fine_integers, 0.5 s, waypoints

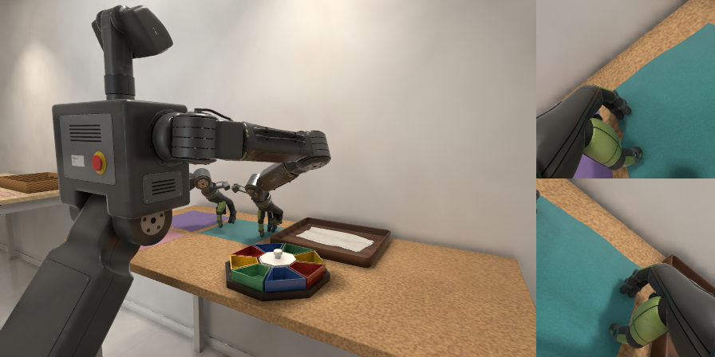R 542 -80 15, 2 5 -100, 100 1 2, 48, tips 15 17 124, 24 79 125, 6 81 125, -10 40 66, -21 39 59. L 551 122 16, 1 -6 -100, -100 1 -1, 51, tips 15 -14 125, 24 -79 125, 6 -79 125, -10 -40 66, -21 -39 60. Base. Camera -447 -692 386, 84 52 -14, 52 -85 1
54195,-8030,1502,-21945,-22140,-739,4815,1507,1666,12400,2366,7878,12543,637,8083,12506,-996,3994,6597,-2142,3910,5940,55120,12222,1583,21890,-22094,781,5070,1468,-1377,12457,2351,-7944,12502,626,-7948,12534,-981,-4033,6611,-2094,-3897,5965,0,0,0

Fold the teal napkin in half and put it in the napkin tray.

53601,-8093,2120,-21967,-22294,-926,4603,1499,1469,12469,2364,7882,12592,635,8005,12488,-987,4003,6553,-2097,3918,5914,54336,12197,2058,21884,-22095,778,5099,1506,-1307,12452,2356,-7951,12499,624,-7916,12567,-985,-4034,6628,-2139,-3910,5882,2,-2,2
